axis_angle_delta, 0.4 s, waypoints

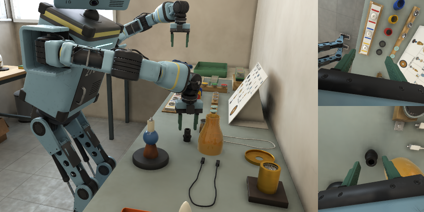R 570 -72 67, 0 0 -100, 94 33 0, 55. L 426 431 361, 1 0 -100, 100 8 1, 74. Base. Camera 709 -1115 529, -24 91 -33, 97 26 2

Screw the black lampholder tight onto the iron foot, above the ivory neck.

right position: 0.1 0.0 -2.6; rotation: 0.18 -0.88 -0.45 0.4
left position: -0.1 0.0 0.0; rotation: -0.99 -0.01 0.17 0.8
base: 0.0 0.0 0.0
